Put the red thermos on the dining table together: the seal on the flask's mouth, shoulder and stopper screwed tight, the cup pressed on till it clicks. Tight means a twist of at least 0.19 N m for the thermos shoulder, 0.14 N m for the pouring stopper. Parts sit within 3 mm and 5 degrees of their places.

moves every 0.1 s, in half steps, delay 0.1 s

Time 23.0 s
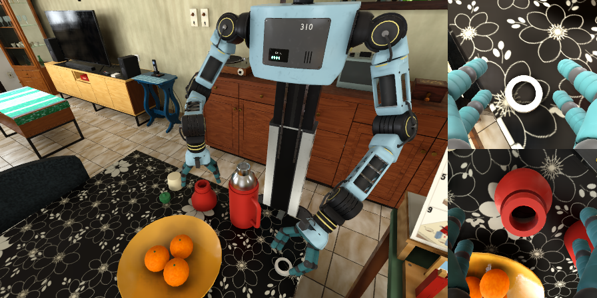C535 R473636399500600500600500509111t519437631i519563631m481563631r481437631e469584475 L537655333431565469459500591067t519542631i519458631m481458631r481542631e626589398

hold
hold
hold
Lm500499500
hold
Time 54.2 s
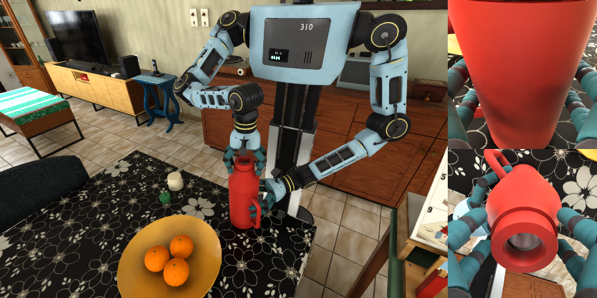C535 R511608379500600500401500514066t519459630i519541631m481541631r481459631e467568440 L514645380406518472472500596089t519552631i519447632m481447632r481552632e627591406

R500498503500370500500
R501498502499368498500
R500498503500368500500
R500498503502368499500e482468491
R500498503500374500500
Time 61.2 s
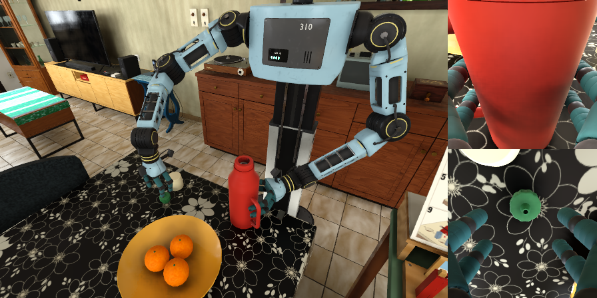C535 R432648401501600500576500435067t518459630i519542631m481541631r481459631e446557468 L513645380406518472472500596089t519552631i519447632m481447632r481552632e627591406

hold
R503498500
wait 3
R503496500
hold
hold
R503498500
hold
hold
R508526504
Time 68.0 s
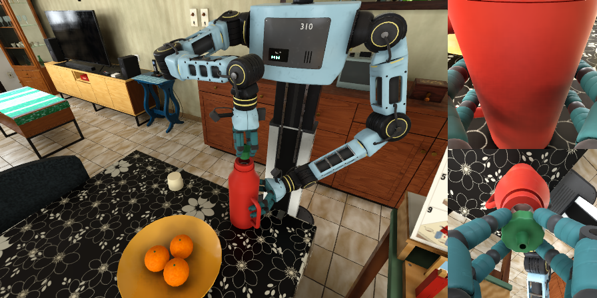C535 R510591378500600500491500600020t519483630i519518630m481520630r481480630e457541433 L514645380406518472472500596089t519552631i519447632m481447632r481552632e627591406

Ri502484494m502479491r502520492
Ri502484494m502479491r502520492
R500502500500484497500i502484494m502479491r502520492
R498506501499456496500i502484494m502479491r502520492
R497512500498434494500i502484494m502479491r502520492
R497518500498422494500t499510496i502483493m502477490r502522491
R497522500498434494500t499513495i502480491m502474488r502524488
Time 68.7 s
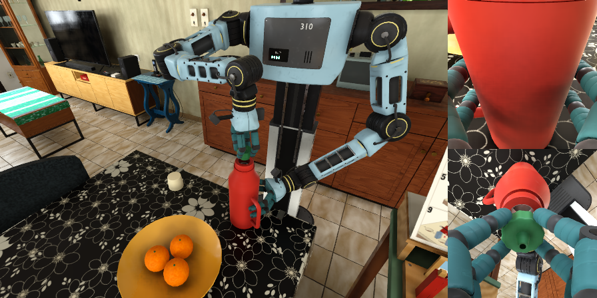C535 R510592378501600500479500598020t519483630i519518630m481520630r481480630e457542434 L514645380406518472472500596089t519552631i519447632m481447632r481552632e627591406

R498524501499456496500t499515494i502477490m502471486r502527487
R498522501499502498500t499516494i502475489m502470485r502529486
R500514503499560498500i502475489m502470485r502529486
R501506504500608500500t499510497i502484494m502478490r502521491
R501502504500636500500i502484494m502478491r502521491
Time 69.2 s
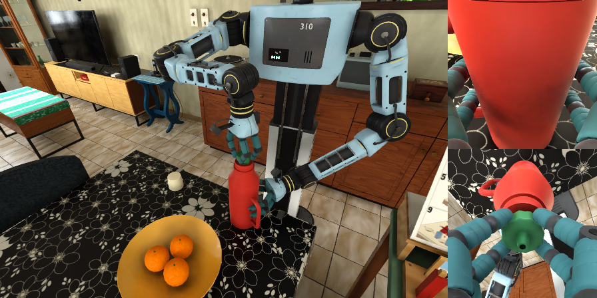C535 R510596378504600500456502590019t519483629i519518630m481520630r481481630e456543435 L514645380406518472472500596089t519552631i519447632m481447632r481552632e627591406

R501502504500648500500t499512495i502481492m502475488r502524489e501514504
R503502503500652500500t499514494i502479491m502472487r502527487
R503502503500654500500t499515494i502477490m502471486r502528486
R503502503500654500500i502477490m502471485r502528486
R503502503500654500500i502477490m502471485r502528486
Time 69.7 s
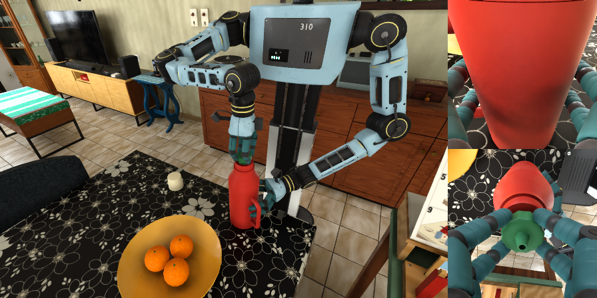C535 R510596378502600497546502589019t519483629i519518630m481520630r481480630e456546436 L514645380406518472472500596089t519552631i519447632m481447632r481552632e627591405

R504502502500654500500i502477490m502471486r502528486
R504502502498654501500i502477490m502471486r502528486
R504500502498654501500i502477490m502471486r502528486
R503500500498654501500i502477490m502471486r502528486
R503500500498656501500i502477490m502471485r502528486e516522495
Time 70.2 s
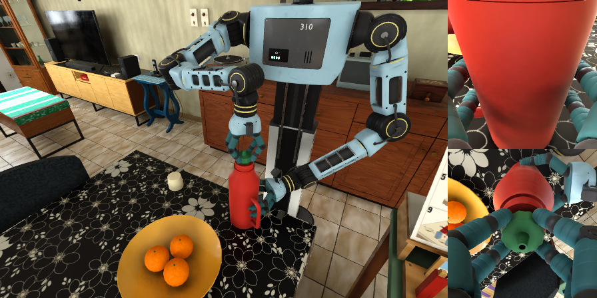C535 R510597379498600497600502508019t519483629i519518630m481520630r481480630e459551435 L514645380406518472472500596089t519552631i519447632m481447632r481552632e627591405

R503500500498654501500i502477490m502471486r502528486e514510491
R503500500498654501500i502477490m502471485r502528486e509502492
R502500499498652501500i502477490m502471485r502528486e506498492 Lr501454494
R502500499500652500500i502477490m502471485r502528486e504492492
R500500500500652500500i502477490m502471485r502528485
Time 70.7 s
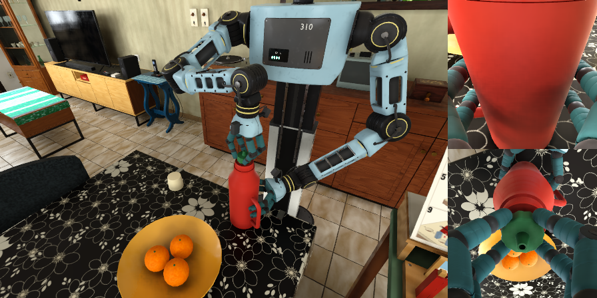C535 R511597378496600499567502426019t519483629i519518630m481520630r481480630e461553434 L514645380406518472472500596089t519552631i519447632m481447632r481552632e627591405

R500500500500654500500i502477490m502471485r502529485e499488493
R500500500501654502500i502477490m502471485r502529485
R499500498501654502500i502477490m502471486r502528486
R497500500501652502500i502477490m502471486r502528486e500498500
R498500501501652502500i502477490m502471486r502528486e497496503
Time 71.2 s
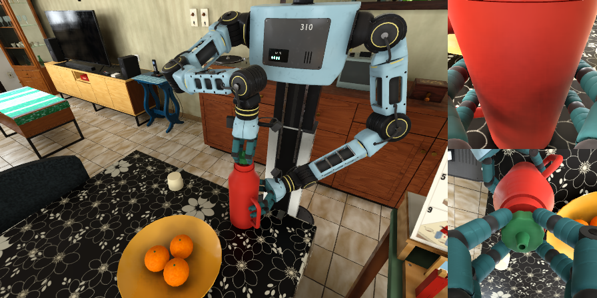C535 R511597378498600503463502407019t519483629i519517630m481520630r481480630e462553433 L514645380406518472472500596089t519552631i519447632m481447632r481552632e627591406

R498500501501652502500i502477490m502471486r502528486
R497500503501652502500i502478490m502471486r502528486
R497500503501652502500i503478490m502471486r502528486
R497498503501652502500i503478490m502471485r502528485
R500498503500628500500i503478490m502471485r502528485e503522510
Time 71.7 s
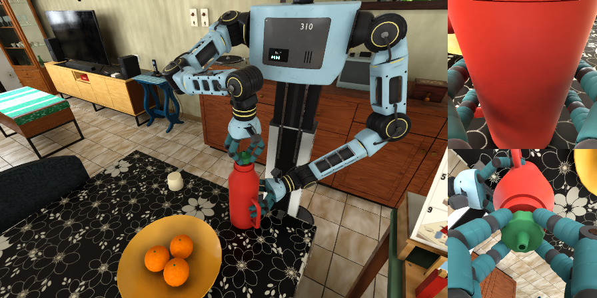C535 R510597378501600504402502482019t519483629i519517630m481520630r481480630e462555434 L514645380406518472472500596089t519552631i519447632m481447632r481552632e627591405

R500498503500586500500i503478490m502471485r502529485
Ri503478490m502471485r502529485
Ri503477490m503471485r503529485
Ri503478490m503471485r503529485
Ri503478490m503471485r503529485
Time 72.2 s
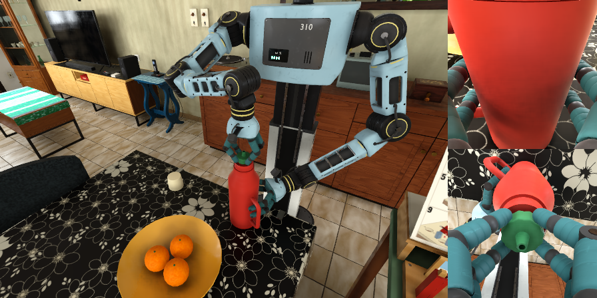C535 R510597378503600502407502538019t519483629i519517630m481520630r481480630e462557436 L514645380406518472472500596089t519552631i519447632m481447632r481552632e627591406

Ri503478490m503471485r503529485
Rt499508497i501488496m501484494r501515494
Rt500499500i500499500m500499500r500499500
R501498502500498500500t500498500i500502500m500502500r500498500
Rt500497500i500504500m500504500r500497500
R503500503498498501500t500492500i500509500m500509500r500493500
R504500505497500505500t500489501i500511501m500510500r500491500
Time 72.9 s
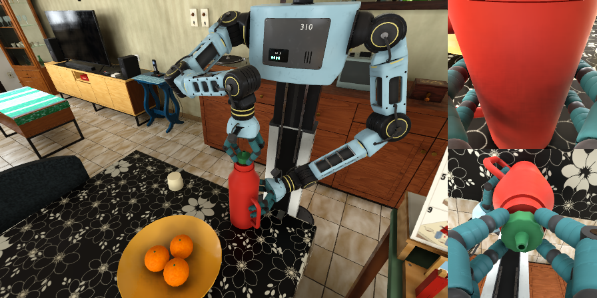C535 R510597378503600502408502538023t519480630i519519630m481522631r481477631e462557436 L514645380406518472472500596089t519552631i519447632m481447632r481552632e627591406

R504500505495478507500t500492501m500507500r500494500
R502500506494436505500t500497501i500504501m500502500
R501498504497394503500
R500498503498366501500
R501498502500356500500e488470494
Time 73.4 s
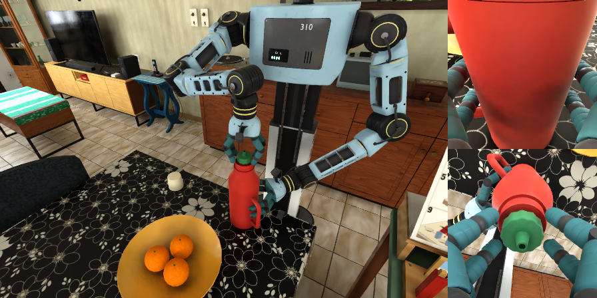C535 R510597378500600500401500514044t519470631i519530631m481531631r481470631e462556436 L514645380406518472472500596089t519552631i519447632m481447632r481552632e627591406

R501498502500352500500
R501498502500350500500
R500498503500350500500
R500500503502348499500
R500500503502348499500e491472495
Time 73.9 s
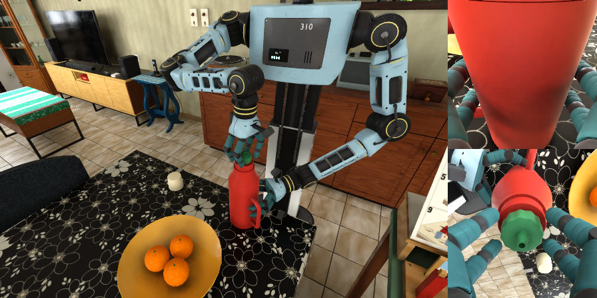C535 R510597378499600500433499426044t519470631i519530631m481530631r481470631e460551435 L514645380406518472472500596089t519552631i519447632m481447632r481552632e627591406

R501500502502348499500
R501498502499350498500
R501498502499350498500
R501498502499350498500
R500498503500350500500
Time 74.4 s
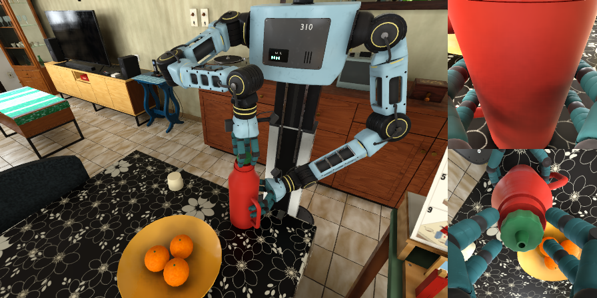C535 R510597378500600500516500401044t519470631i519530631m481530631r481470631e458547434 L514645380406518472472500596089t519552631i519447632m481447632r481552632e627591406

R500498503500348500500
R501500502500348500500e498478494
R501500502500348500500
R501500502500350500500
R501498502500350500500
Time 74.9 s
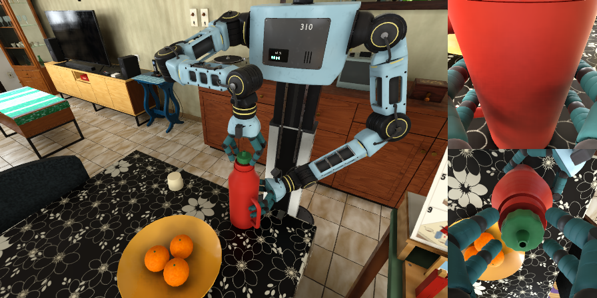C535 R510597378500600500592500461044t519470631i519530631m481530631r481470631e457543434 L514645380406518472472500596089t519552631i519447632m481447632r481552632e627591406

R501498502500350500500
R501498502500348500500
R501498502500348500500
R500498503499348498500e497482497
R500498503499350498500
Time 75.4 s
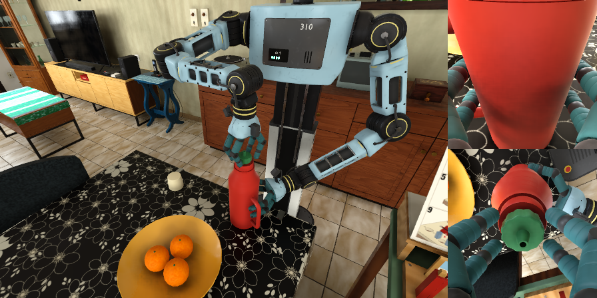C535 R510597378500600501576499564044t519470631i519530631m481530631r481470631e457541433 L514645380406518472472500596089t519552631i519447632m481447632r481552632e627591406

R500500503499350498500
R501500502497350500500
R501500502497348500500
R501498502498372501500
R500498503500416500500
